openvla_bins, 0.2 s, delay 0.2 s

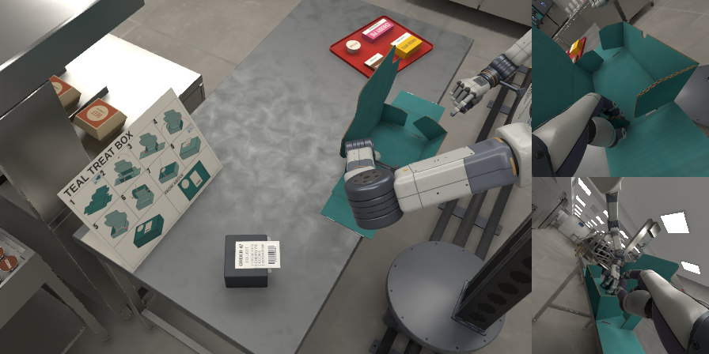R 588 -197 1462, -58 73 35, -56 -5 -83, 0, tips 33 78 95, 29 109 122, 5 40 64, -10 37 59, -22 37 54. L 298 3 1410, -6 65 76, -50 64 -58, 23, tips 15 -44 122, 21 -57 121, 4 -106 124, -12 -102 122, -28 -82 109. Base. Camera 2010, 0 -58 -81

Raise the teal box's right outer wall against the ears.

138 130 135 113 144 140 0 128 128 128 128 128 128 128 128 128 128 128 128 128 128 128 128 128 128 128 128 128 19 128 128 128 128 128 128 128 128 128 128 128 128 128 128 128 128 128 128
